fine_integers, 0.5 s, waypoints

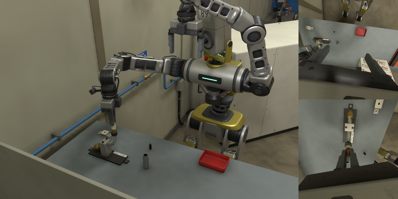R 520 -273 217, 0 0 -100, -91 -40 0, 11. L 341 -15 517, 0 0 -100, 0 100 0, 110. Base. Camera 1211 432 821, -72 -52 -46, -57 82 -4
51958,-27299,21698,-26312,17145,-50,1149,34149,-1543,51667,-11,31406,-26,11000,0,0,0

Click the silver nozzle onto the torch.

51879,-27327,22546,-26293,17189,-34,5599,34077,-1562,51686,-10,31402,-24,11000,-4,1,0
